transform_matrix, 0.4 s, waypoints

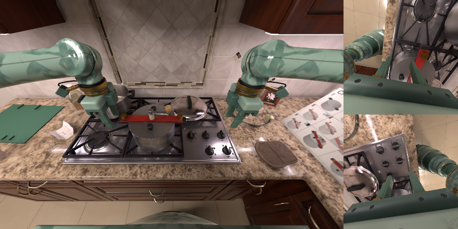R 399 -221 284, 0 0 -100, -100 0 0, 44. L 401 222 286, 1 -1 -100, 100 0 1, 50. Base. Head 0 45. Camera 110 2 597, 71 0 -71, 0 -100 0
right matrix: -0.001 -1.000 0.000 0.399 -1.000 0.001 -0.001 -0.221 0.001 0.000 -1.000 0.284; gripper: 0.044
left matrix: 0.002 1.000 0.007 0.401 1.000 -0.002 -0.008 0.222 -0.008 0.007 -1.000 0.286; gripper: 0.050
base: 0.000 0.000 0.000
head: 0.001 0.785

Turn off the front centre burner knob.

right matrix: -0.001 -1.000 0.000 0.400 -1.000 0.001 -0.001 -0.222 0.001 0.000 -1.000 0.283
left matrix: 0.004 1.000 0.000 0.401 1.000 -0.004 -0.001 0.223 -0.001 0.000 -1.000 0.285
